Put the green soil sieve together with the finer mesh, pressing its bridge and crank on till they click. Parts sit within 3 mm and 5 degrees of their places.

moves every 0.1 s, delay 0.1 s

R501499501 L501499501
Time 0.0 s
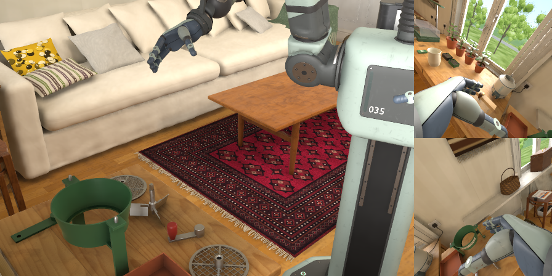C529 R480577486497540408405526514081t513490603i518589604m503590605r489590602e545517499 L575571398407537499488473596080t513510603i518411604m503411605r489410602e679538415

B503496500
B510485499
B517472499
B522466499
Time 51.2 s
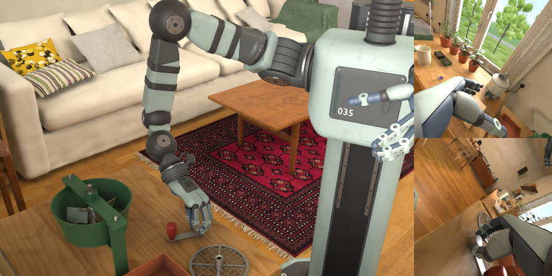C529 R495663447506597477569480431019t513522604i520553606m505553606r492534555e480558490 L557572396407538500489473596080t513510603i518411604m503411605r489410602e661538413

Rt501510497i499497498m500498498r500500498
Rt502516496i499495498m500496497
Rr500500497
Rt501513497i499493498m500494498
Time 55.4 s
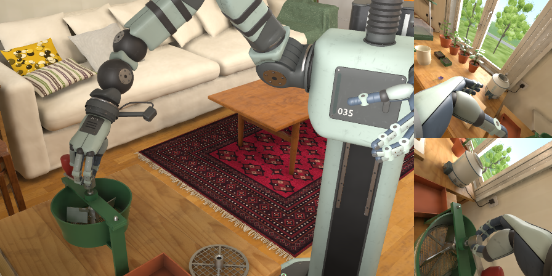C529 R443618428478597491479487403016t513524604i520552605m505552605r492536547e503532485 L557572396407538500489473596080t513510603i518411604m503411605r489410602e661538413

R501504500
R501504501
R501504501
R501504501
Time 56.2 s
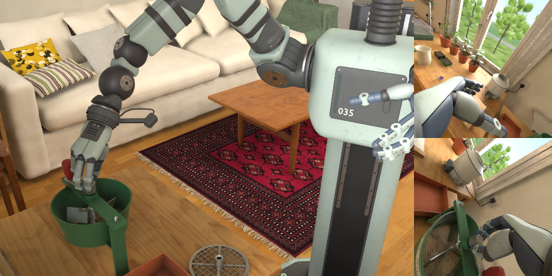C529 R443621427478597491478486403015t513524604i520552605m505552605r492536547e502534484 L557571396407537500489473596080t513510603i518411604m503411605r489410602e661538413

hold
hold
hold
hold
hold
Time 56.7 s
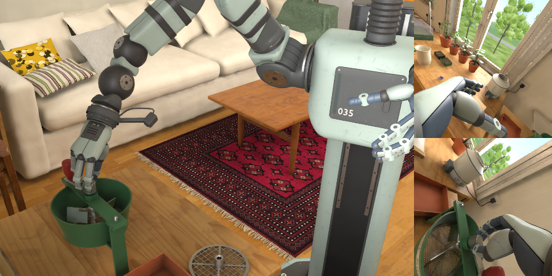C529 R443621427478597492478487403016t513524604i520552605m505552605r492536547e502534484 L557572396407538500489473596080t513510603i518411604m503411605r489410602e661538413

Rt501509498i499496499m500496499
R501498501t500502500i500499500m500499500
Rt500499500i500501500m500501500
hold
Rt500499500i500501500m500501500
R501498501i500501500m500501500
R501492501t500497500i500504500m500504500
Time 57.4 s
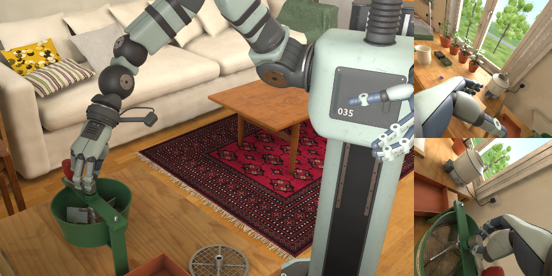C529 R443621428479597492478487403019t512522604i520554605m505554605r492536547e502533484 L557572396407538500489473596080t513510603i518411604m503411605r489410602e661538413

R500486500t500493500i500508500m500509500r500499503
R500486496t500494500r500498505
R500490493t500497500m500505500r500498507
R499495489
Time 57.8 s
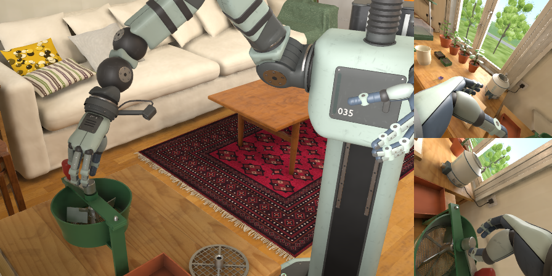C529 R443616426478597492478487403033t512516605i520561605m505562605r492534550e503532485 L557571396407537500489473596080t513510603i518411604m503411605r489410602e661538413

R498500488r500500504
R499501492
hold
hold
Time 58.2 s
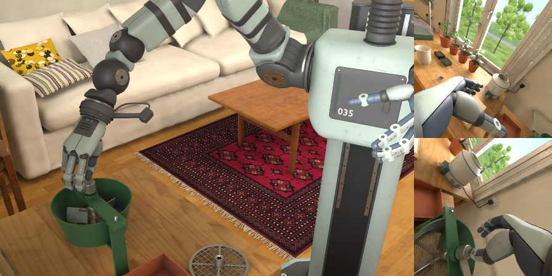C529 R442616422479597492478487403034t512516605i520562605m505563605r492534555e503533482 L557572396407538500489473596080t513510603i518411604m503411605r489410602e661538413

hold
hold
R500502500
R500504501
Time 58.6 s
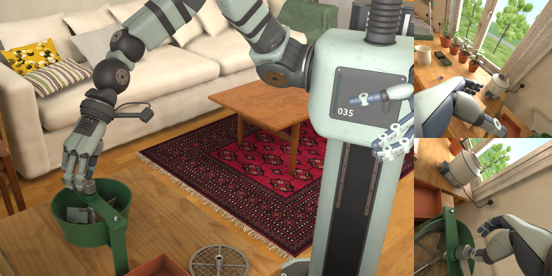C529 R442616422478597492478487403034t512516605i520562605m505563605r492534555e503533482 L557572396407538500489473596080t513510603i518411604m503411605r489410602e661538413

R501505501
R501507501
R500509501t501500500
R499511501
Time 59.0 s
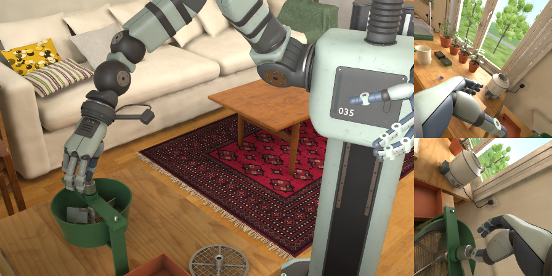C529 R442617422478597491478486403033t511517604i520562605m505563605r492534555e503534482 L558571396407537500489473596080t513510603i518411604m503411605r489410602e661538413

R499513501
R499515502t503499501
R498517502
R497519502t504499501
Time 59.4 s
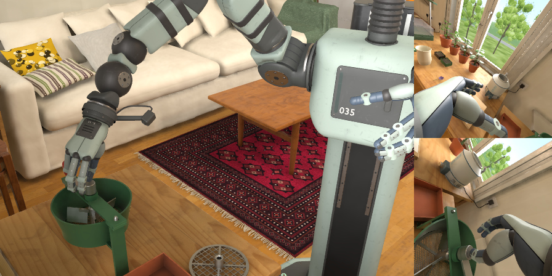C529 R443617422477597492478487403033t510517604i520562605m505563605r492534555e503534481 L558571396407537500489473596080t513510603i518411604m503411605r489410602e661538413

R497522502t505498502
R497503499500500500500t506498502 L496501499
R496502500500500499500t507498502
Rt507497501
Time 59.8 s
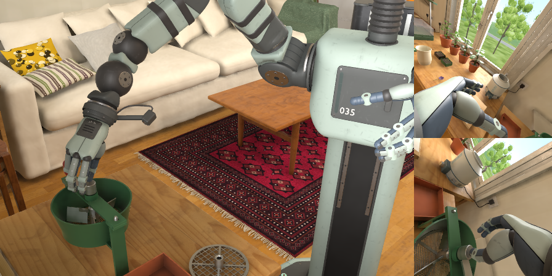C529 R442617422477597493478488403034t512516605i520562605m505563605r492534555e503534481 L558572396407537500489473596080t513510603i518411604m503411605r489410602e661538413

hold
R501505503t503501500
Rt503501500
R501505502
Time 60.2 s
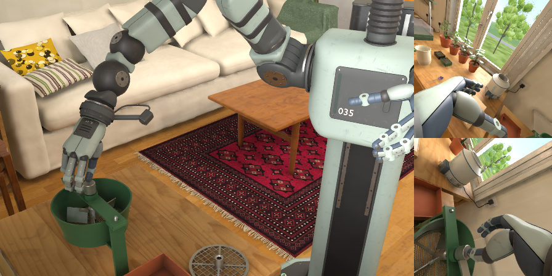C529 R442616422477597492478487403034t514516605i520562605m505563605r492534555e503534481 L557572396407537500489473596080t513510603i518411604m503411605r489410602e661538413

R501499502
R501489502499500499500
R505476507498500500500t501496500i499504500m500503500
R513467516497499502500t497500500i499502500m500501500
R521465523496499503500t497497500i500503500m500503500
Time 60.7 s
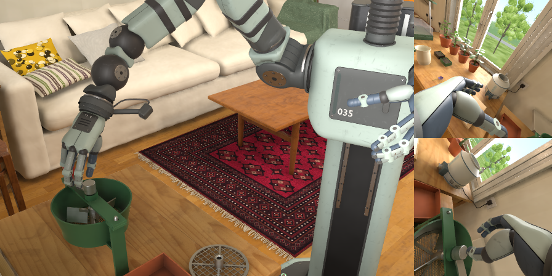C529 R442612423478597491478486403035t516515605i520563605m505563605r492534555e505531484 L557572395407538500489473596080t513510603i518411604m503411605r489410602e661538413

R524470527496499503500t497500500
R523476526497499503500t499497500i500503500m500503500e527482517
R521481524498499502500t499499499i500502500e528487505
R517485520498499502500t500497500i500502500m500502500e524491498
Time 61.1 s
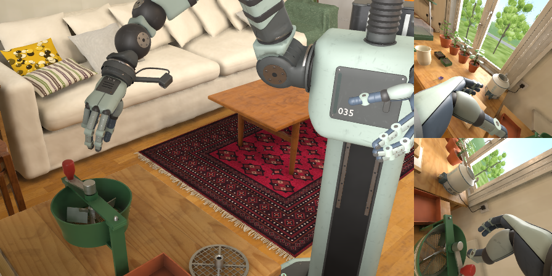C529 R450600432474596486480480404039t513514605i520565605m505566605r492534555e516522494 L557571396407537500489473596080t513510603i518411604m503411605r489410602e661538413

R514488516t500499500e519494496
R510492512499500501500t500497500i500503500m500502500e513497496
R507495509499500500500t500494500i500506500m500505500e508499496
R504497505499500500500t500491500i500509500m500508500e504500496
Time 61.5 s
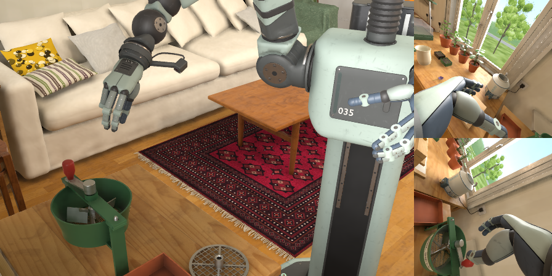C529 R457594440472594483482477404044t513511605i520567605m505568605r492534555e526518493 L557572396407538500489473596080t513510603i518411604m503411605r489410602e661538413

Re501501497
hold
Ri500501500
hold
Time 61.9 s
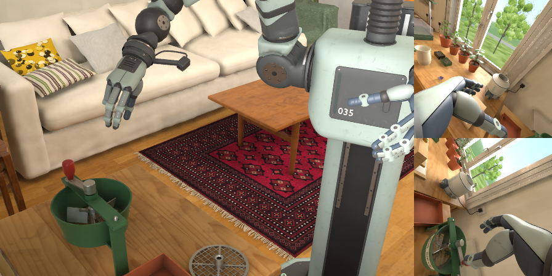C529 R458593441471594482482476405061t513503605i520576605m505576606r492534555e527518492 L557572396407538500489473596080t513510603i518411604m503411605r489410602e661538413

hold
hold
hold
hold
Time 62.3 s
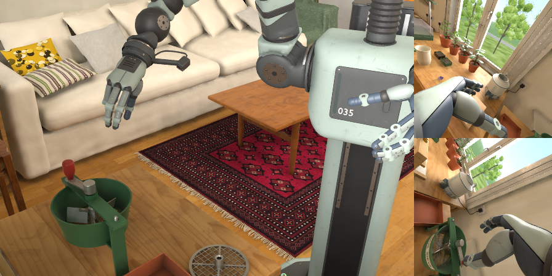C529 R458593441471594482482476405062t513502605i520577605m505576605r492534555e527518492 L557572396407537500489473596080t513510603i518411604m503411605r489410602e661538413

hold
hold
hold
hold
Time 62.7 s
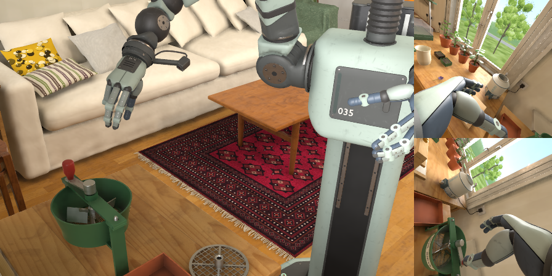C529 R458593441471594482481476405062t513502605i520577605m505576605r492534555e527518492 L557572396407538500489473596080t513510603i518411604m503411605r489410602e661538413

done
